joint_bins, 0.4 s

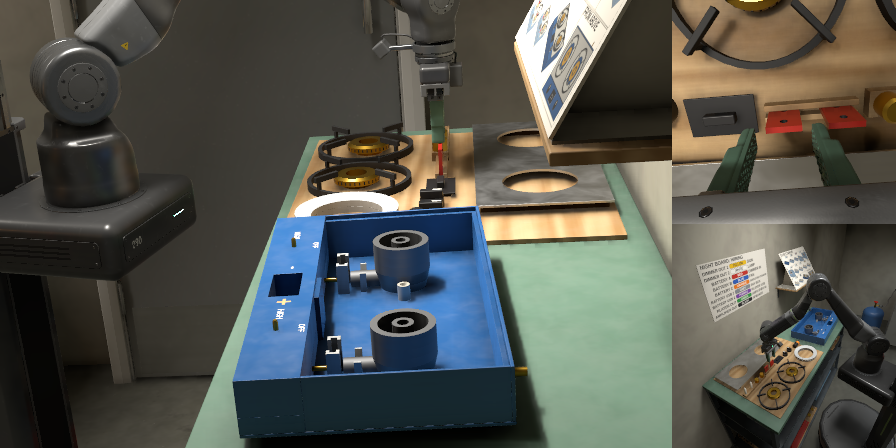R joints -45 52 73 0 55 30, 516 356 909, 0 0 -100, -26 97 0, 46. Torso joints 499. Base. Camera 1037 -1394 1416, -36 87 -34, 93 35 -8

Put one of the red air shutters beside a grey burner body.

128 128 128 128 128 128 106 128 128 128 128
